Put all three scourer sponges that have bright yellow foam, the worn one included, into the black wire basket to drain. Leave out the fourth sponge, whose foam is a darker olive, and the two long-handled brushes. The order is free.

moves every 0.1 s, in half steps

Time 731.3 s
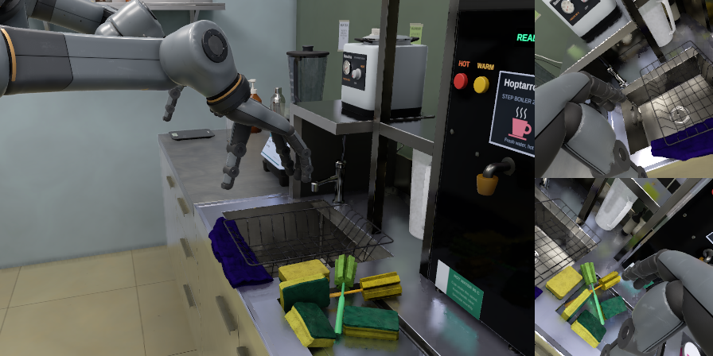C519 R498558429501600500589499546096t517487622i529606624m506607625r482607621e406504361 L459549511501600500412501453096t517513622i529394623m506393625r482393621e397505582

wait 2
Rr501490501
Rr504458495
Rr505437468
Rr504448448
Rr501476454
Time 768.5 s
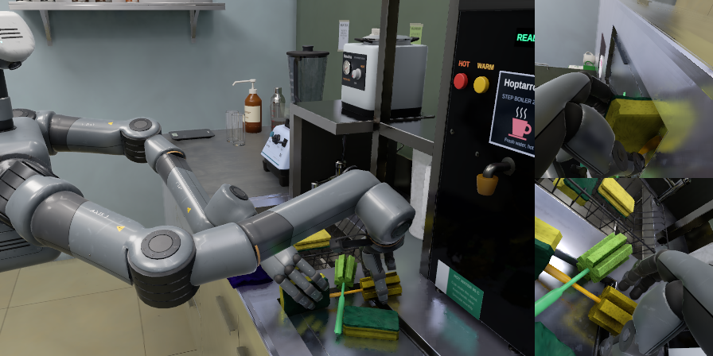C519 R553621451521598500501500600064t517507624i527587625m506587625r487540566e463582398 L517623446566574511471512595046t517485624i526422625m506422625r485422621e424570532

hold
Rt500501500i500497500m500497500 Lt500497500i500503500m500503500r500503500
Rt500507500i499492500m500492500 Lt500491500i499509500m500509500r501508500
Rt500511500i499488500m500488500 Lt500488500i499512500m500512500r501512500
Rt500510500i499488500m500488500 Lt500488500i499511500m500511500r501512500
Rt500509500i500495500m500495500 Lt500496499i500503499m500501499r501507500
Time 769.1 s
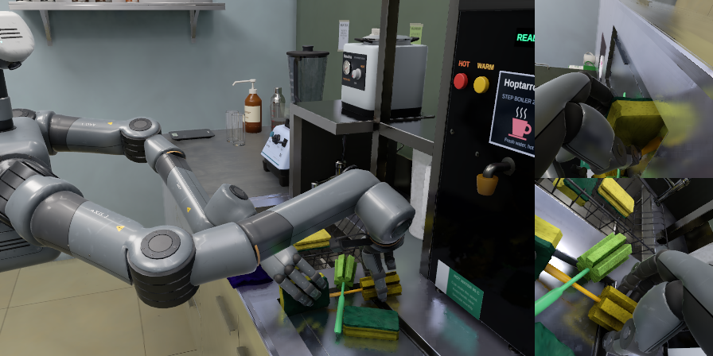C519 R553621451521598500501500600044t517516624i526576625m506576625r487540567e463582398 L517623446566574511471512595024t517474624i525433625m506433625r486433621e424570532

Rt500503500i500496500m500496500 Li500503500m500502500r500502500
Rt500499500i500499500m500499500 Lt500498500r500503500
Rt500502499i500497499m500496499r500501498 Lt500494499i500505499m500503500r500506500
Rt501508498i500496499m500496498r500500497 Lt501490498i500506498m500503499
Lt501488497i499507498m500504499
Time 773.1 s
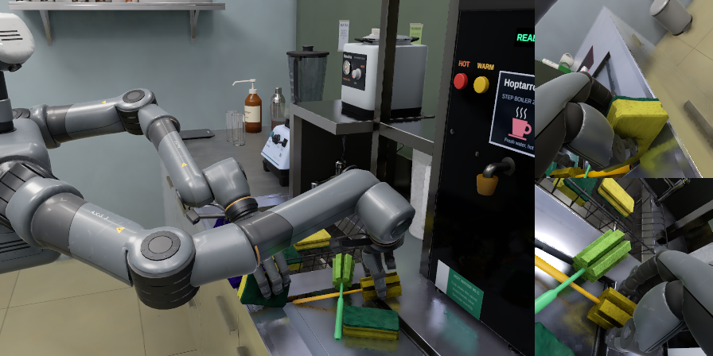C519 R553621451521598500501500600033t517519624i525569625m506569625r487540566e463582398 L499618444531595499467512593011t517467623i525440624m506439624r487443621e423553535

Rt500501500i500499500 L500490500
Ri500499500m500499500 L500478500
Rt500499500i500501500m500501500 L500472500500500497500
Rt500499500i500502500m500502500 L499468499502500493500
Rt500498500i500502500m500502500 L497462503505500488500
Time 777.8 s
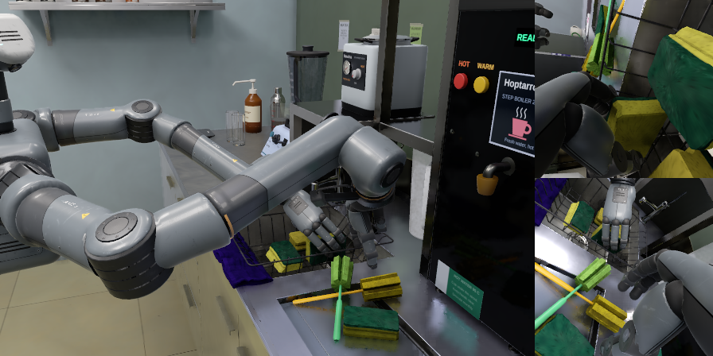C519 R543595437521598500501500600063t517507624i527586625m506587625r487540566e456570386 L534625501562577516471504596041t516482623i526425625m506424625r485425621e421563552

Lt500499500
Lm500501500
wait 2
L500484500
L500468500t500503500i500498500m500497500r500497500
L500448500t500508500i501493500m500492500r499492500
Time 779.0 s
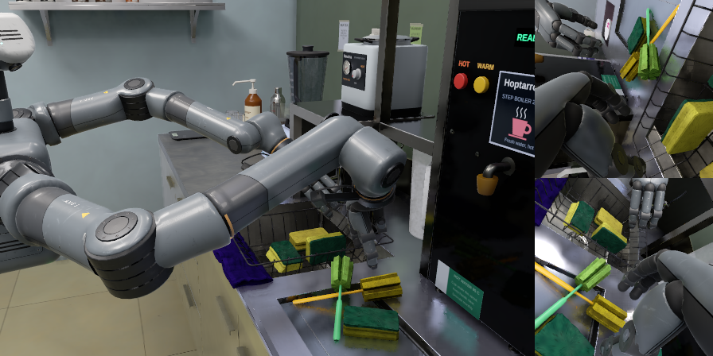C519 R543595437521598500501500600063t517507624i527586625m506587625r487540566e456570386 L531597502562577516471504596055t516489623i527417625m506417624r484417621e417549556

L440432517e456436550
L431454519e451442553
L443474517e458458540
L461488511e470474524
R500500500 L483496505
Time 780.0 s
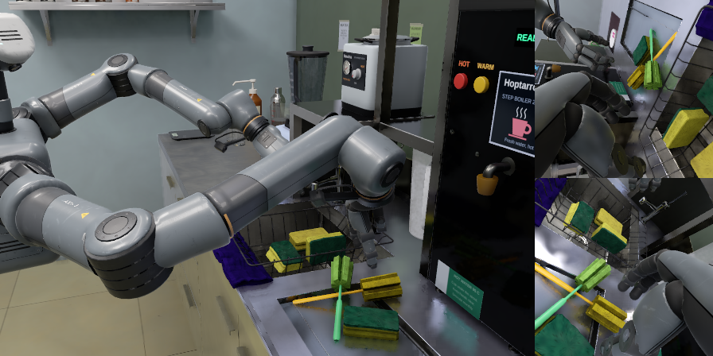C519 R543595437521598500501500600063t517507624i527586625m506587625r487540566e456570386 L516588506562577516471504596055t516489623i527417625m506417624r484417621e406535568

hold
hold
hold
hold
hold
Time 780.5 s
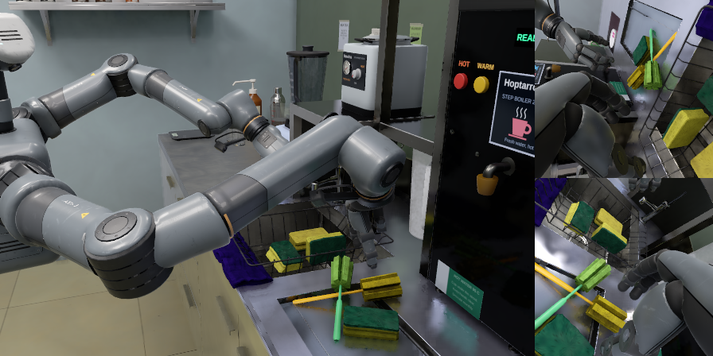C519 R543595437521598500501500600063t517507624i527586625m506587625r487540566e456570385 L516588506562577516471504596055t516489623i527417625m506417624r484417621e406535568

done
